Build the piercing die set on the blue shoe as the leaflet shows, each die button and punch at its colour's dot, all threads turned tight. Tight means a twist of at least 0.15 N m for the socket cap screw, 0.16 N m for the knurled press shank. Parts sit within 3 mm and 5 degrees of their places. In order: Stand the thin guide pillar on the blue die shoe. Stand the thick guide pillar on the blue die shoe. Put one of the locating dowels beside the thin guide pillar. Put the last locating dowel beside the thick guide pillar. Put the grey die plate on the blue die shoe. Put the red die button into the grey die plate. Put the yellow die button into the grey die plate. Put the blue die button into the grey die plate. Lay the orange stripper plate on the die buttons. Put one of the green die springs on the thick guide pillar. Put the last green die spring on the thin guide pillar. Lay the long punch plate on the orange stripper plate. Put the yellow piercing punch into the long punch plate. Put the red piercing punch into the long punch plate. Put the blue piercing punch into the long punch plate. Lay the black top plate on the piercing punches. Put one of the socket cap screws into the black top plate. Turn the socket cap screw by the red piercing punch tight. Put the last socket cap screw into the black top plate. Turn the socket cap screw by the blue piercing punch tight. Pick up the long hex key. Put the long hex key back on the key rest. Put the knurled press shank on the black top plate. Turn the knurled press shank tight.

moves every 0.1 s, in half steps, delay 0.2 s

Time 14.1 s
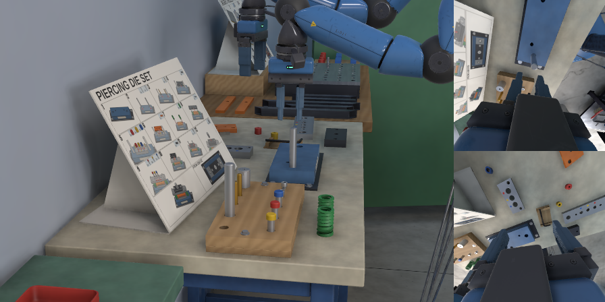C517 R517579688500600499540501592094e594538685 L534591615499600501599501490030e606554588

R522550564501514502500 L450492404500466500500
R516536546501510502500 L452494403500466500500
R509518523 L450494404498466501500
L450494404498466501500
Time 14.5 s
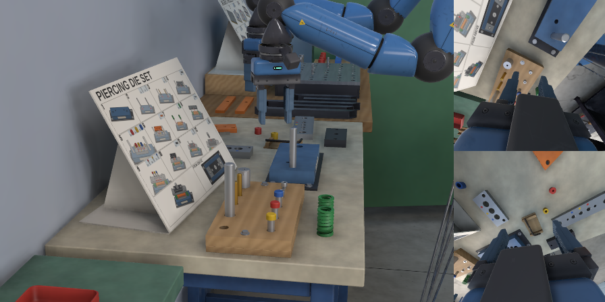C517 R522592704500600500550500586094e601542692 L523588595500600501599500514044e600553584

R500498500 L452494403498466501500
L452496403498466501500
L450498404498466501500
L452500407500468500500
